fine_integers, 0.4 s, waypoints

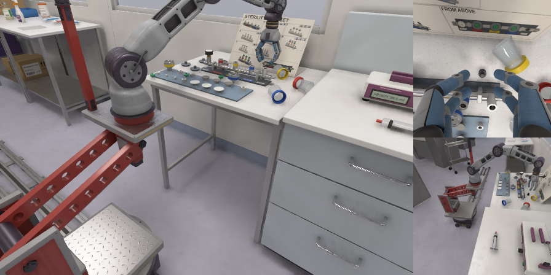R 972 -255 956, -1 1 -100, 9 -100 -1, 42, tips 19 -29 147, 18 29 147, -18 29 147, -18 -29 147. Base. Camera -240 -769 1316, 67 50 -55, 60 -80 0
97169,-25546,95581,-31279,-1405,111,4240,1877,-2924,14714,1842,2916,14673,-1842,2888,14693,-1842,-2915,14700,0,0,0

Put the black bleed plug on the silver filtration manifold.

97359,-26734,94769,-29806,9794,71,4210,1877,-2928,14712,1842,2850,14671,-1842,2897,14689,-1842,-2923,14696,1,7,0
